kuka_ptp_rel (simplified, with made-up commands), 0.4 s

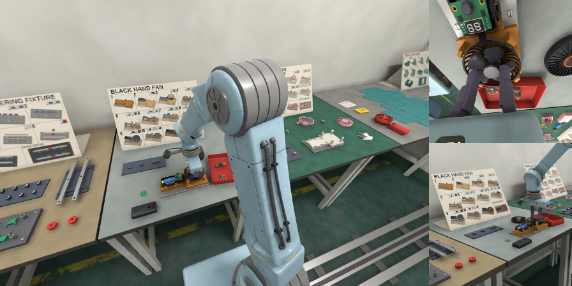R joints -14 20 0 118 -13 49 91, 467 98 63, 0 0 -100, 100 0 0, 31. Torso joints 389. Base. Camera 20 158 584, 71 -24 -66, -32 -95 0

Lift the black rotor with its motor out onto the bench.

PTP_REL {A1 0.00, A2 -0.01, A3 0.00, A4 0.05, A5 0.01, A6 -0.03, A7 0.02}
GRIP(19.4)
